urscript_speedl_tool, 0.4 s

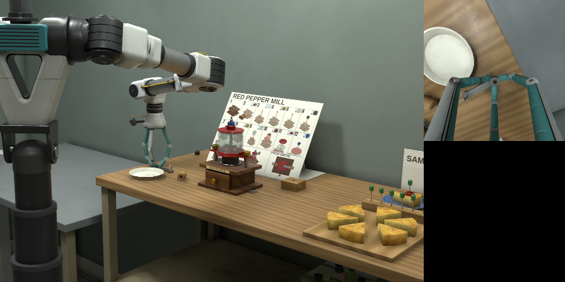R -206 554 2087, 0 100 0, 22 0 98, 18, tips 0 -14 199, 14 9 199, -14 8 199. Base. Camera 566, 0 21 98, 100 -1 0

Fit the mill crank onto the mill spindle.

speedl(in_tool([0.000, 0.001, -0.067, 0.00, 0.00, 0.00]), a=5)
rq_move(250)
set_thumb([0.000, 0.000, 0.000])
set_index([0.000, 0.000, 0.000])
set_middle([0.000, 0.000, 0.000])
set_base([0.000, 0.000, 0.000])
